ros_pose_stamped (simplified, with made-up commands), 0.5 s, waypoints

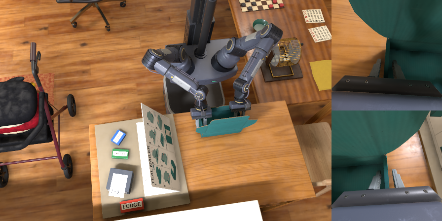R 559 -124 897, 57 0 -82, 0 -100 0, 30. L 544 101 896, 56 1 -83, 1 -100 0, 30. Base. Camera 1148 -443 2575, -39 7 -92, 14 99 2
right_pose: {position: {x: 0.5591, y: -0.1240, z: 0.8972}, orientation: {x: 0.955, y: 0.000, z: 0.297, w: 0.000}}
right_gripper: {position: 0.0301}
left_pose: {position: {x: 0.5437, y: 0.1010, z: 0.8960}, orientation: {x: -0.955, y: -0.005, z: -0.296, w: 0.001}}
left_gripper: {position: 0.0301}
base: {forward: 0.0000, left: 0.0000, turn_left: 0.000}

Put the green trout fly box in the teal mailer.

right_pose: {position: {x: 0.5575, y: -0.1962, z: 0.9905}, orientation: {x: 0.961, y: 0.028, z: 0.277, w: -0.002}}
left_pose: {position: {x: 0.4686, y: 0.1634, z: 0.9637}, orientation: {x: -0.970, y: -0.001, z: -0.242, w: 0.000}}
base: {forward: -0.0001, left: 0.0001, turn_left: 0.000}
